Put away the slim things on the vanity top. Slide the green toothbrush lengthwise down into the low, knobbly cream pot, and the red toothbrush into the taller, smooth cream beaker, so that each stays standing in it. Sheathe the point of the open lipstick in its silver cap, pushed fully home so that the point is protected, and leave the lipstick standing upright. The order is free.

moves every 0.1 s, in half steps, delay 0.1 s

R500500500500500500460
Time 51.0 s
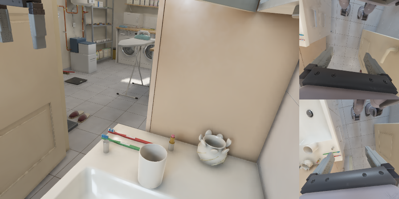C523 R425521373501600500406501535094e446486307 L368519411500600500406500535094e297479413

R506506501500504500460
R511514501500508497460
R524528504500516497500
R538544506502524496500
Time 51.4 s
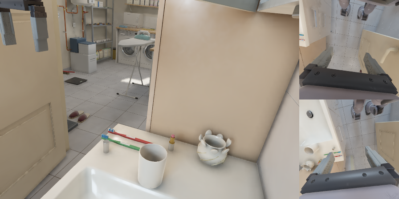C523 R427523373502600500408502539089e446487307 L368519411500600500406500535094e297479413

R548556506502532493471
R553560507502536493500
R553562507502536493500
R552562508504536492500
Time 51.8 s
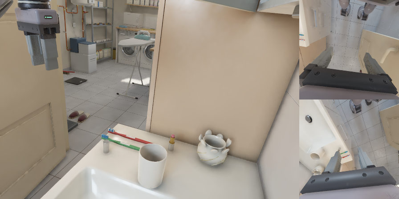C523 R437535374506600500420505560044e450492305 L368519411500600500406500535094e297479413

R552562508504536492500
R553562507504534492500
R553562507504534492500
R553560507504536492500
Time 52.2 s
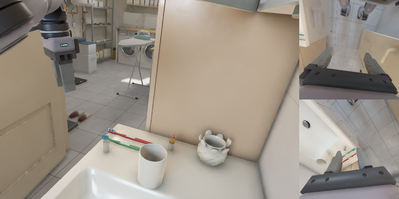C523 R449549376512599501439507579044e454498304 L368519411500600500406500535094e297479413

R553562507507536492500e508516501
R555562508507536492500e510516503
R552560508507534492500
R553562507507536492500
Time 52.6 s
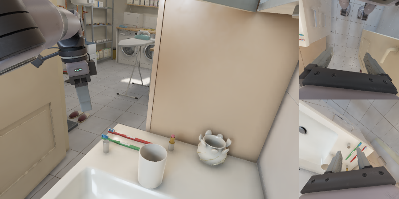C523 R460563377517598500463506593044e457502305 L368519411500600500406500535094e297479413

R552560508509534493500
R551558506509532493500
R539546505506526495500
R528530504505518496500
